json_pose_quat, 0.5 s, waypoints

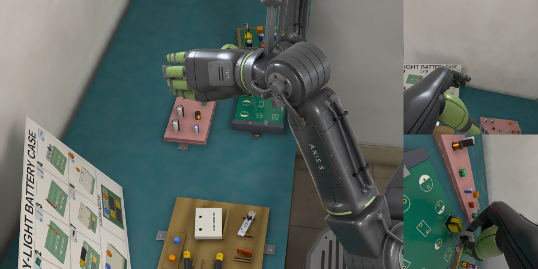R 456 -180 56, 1 -67 -74, 100 1 0, 3, tips 15 33 124, 17 57 126, 7 45 63, -10 42 56, -22 42 51. L 467 282 463, 22 -81 -55, -96 -27 1, 96, tips 15 12 123, 21 -106 124, 4 -106 125, -13 -107 122, -28 -104 102. Base. Camera 310 992 1022, 17 -69 -71, -98 -19 -5
{"right": {"position": [0.456, -0.180, 0.056], "rotation": [0.255, 0.656, 0.664, -0.253], "gripper": 0.003, "thumb": [0.015, 0.033, 0.124], "index": [0.017, 0.057, 0.126], "middle": [0.007, 0.045, 0.063], "ring": [-0.010, 0.042, 0.056], "little": [-0.022, 0.042, 0.051]}, "left": {"position": [0.467, 0.282, 0.463], "rotation": [0.291, 0.702, -0.530, 0.376], "gripper": 0.096, "thumb": [0.015, 0.012, 0.123], "index": [0.021, -0.106, 0.124], "middle": [0.004, -0.106, 0.125], "ring": [-0.013, -0.107, 0.122], "little": [-0.028, -0.104, 0.102]}, "base": [0.000, 0.000, 0.000]}

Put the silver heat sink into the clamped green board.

{"right": {"position": [0.454, -0.180, 0.053], "rotation": [0.261, 0.663, 0.657, -0.246], "gripper": 0.000, "thumb": [0.016, 0.042, 0.121], "index": [0.018, 0.047, 0.122], "ring": [-0.010, 0.043, 0.056], "little": [-0.021, 0.041, 0.051]}, "left": {"position": [0.467, 0.283, 0.462], "rotation": [0.290, 0.702, -0.530, 0.376]}}
